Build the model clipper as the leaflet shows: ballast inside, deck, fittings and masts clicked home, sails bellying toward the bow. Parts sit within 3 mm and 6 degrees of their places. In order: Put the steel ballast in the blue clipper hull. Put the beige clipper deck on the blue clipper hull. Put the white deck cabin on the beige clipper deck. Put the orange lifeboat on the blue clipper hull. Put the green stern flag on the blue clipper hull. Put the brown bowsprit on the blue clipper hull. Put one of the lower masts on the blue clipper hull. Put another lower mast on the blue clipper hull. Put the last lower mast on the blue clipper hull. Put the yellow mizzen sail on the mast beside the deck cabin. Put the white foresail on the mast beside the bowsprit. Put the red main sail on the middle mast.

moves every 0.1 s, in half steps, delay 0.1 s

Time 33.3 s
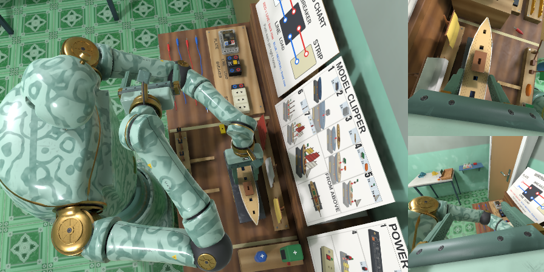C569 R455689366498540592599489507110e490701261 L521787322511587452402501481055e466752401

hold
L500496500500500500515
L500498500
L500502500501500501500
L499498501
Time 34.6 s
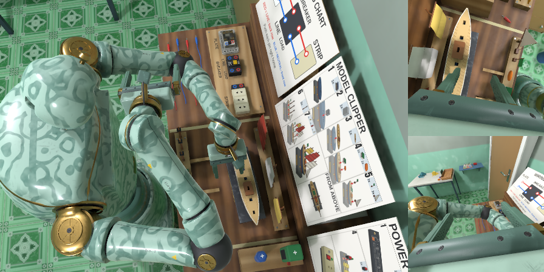C569 R455689366498540592599489507110e490701261 L504778325508593465401502483070e468746407

L406534505511502503500e495500515
L407538502513502505500e497498508
L408544504515504505500e504492499
L415548505517504503500e507492490
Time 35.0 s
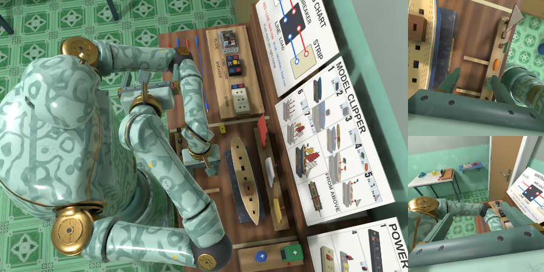C569 R455689366498540592599489507110e490701261 L484786326506596473401502484070e467746410

L437548506518504505500
L459542506518504505500
L479526503e506494483
hold
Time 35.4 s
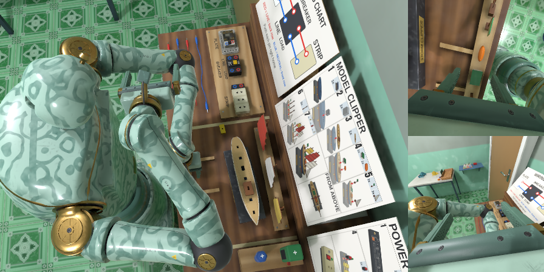C569 R455689366498540592599489507110e490701262 L471796328503599486401501487070e468745407

hold
L499498499500500500500
L500502500500500500474
L500516506
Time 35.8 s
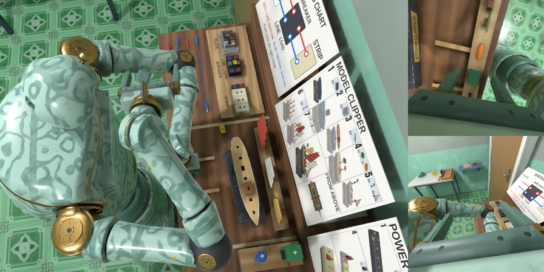C569 R455689366498540592599489507110e490701262 L470797328503599487401501487070e469744406

L499530514500498500500
L499532514
L498528510
L498514504e498500504
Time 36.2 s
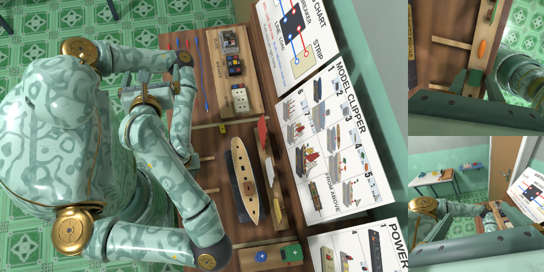C569 R455689366498540591599489507110e490701262 L470803330503599488401501486044e467747408

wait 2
L500500500
L500500500500500500460
L500500500500500500460
L500498500500500500460
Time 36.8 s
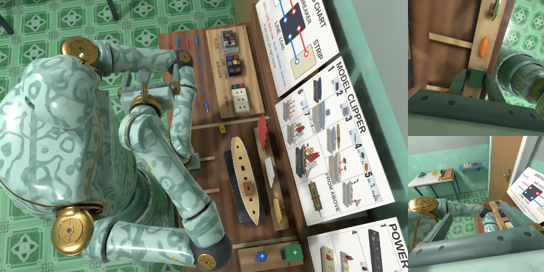C569 R455689366498540592599489507110e490701261 L470805330503599488401501486044e467747409

hold
hold
L497500500500500500472
L497500500
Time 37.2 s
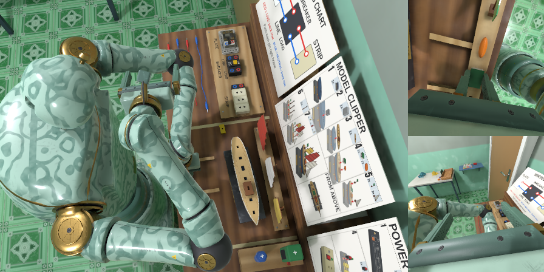C569 R455689366498540592599489507110e490701261 L470804330503599487401501486027e467747409

L499492501
L503480500
L518466499
L540456499500498500500
L564454498
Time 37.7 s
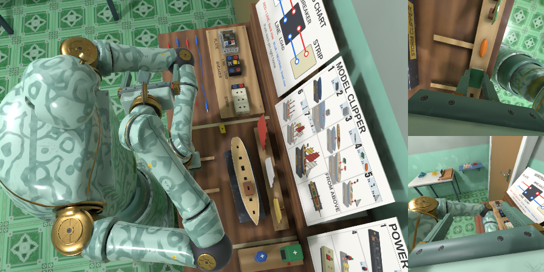C569 R455689366498540592599489507110e490701261 L471800330503599488401501486027e468744409

L581456499500496500500
L591456498
L591456498501496499500
L589456496501496499500
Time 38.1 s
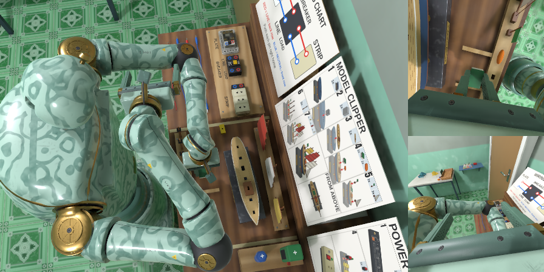C569 R455689366498540592599489507110e490701262 L488791330503599488401501484027e471736407

L585458498499496499500
L572464499499496499500e508476476
L557472499e507484478
L530484500
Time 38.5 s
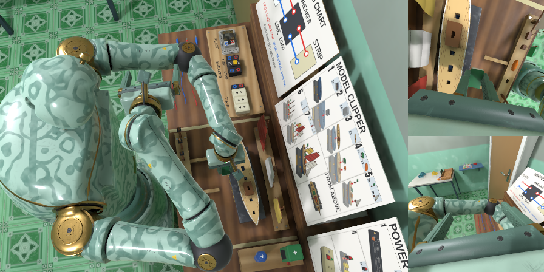C569 R455689366498540592599489507110e490701261 L506782329503599488402500481027e474729402

hold
L500498500
hold
L503500500
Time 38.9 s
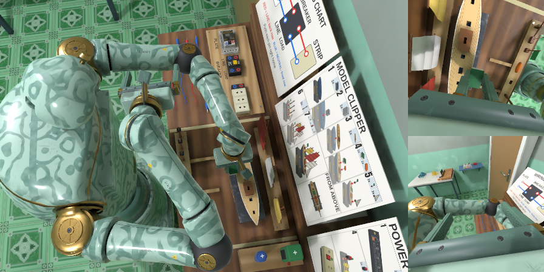C569 R455689366498540592599489507110e490701261 L510780329503599488402501480027e475727400

L520502504
L537502507
L544506509
L538510509
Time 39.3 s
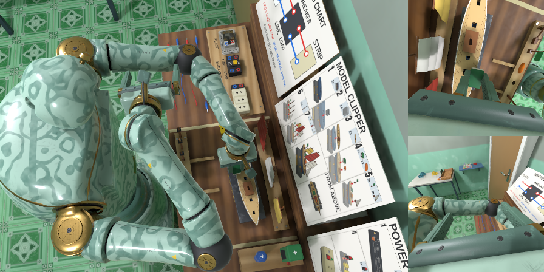C569 R455689366498540592599489507110e490701262 L514780330503599488402501481027e475727399

L521508505
L507506502
L500506500
L500506500
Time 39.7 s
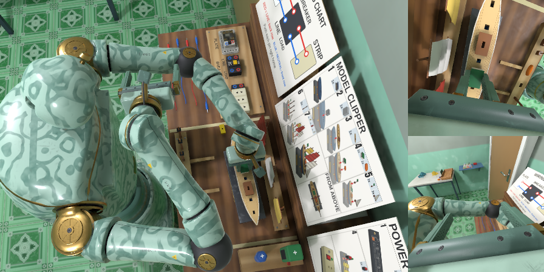C569 R455689366498540592599489507110e490701262 L519782331503599488402501481027e475727396

L500504500
L499504499
hold
hold
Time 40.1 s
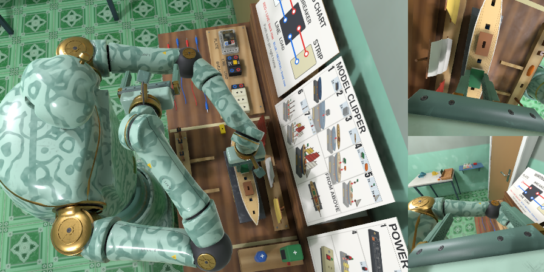C569 R455689366498540592599489507110e490701262 L519783331504599488402501480027e475727396

L499500499
hold
L499502499
L499508499
L500514500499500499500
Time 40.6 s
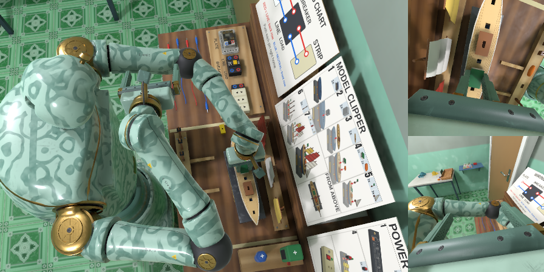C569 R455689366498540591599489507110e490701262 L519783331503599488402501480027e475728396

L500518500
L500522500
L500524500
L500522500
L500514500
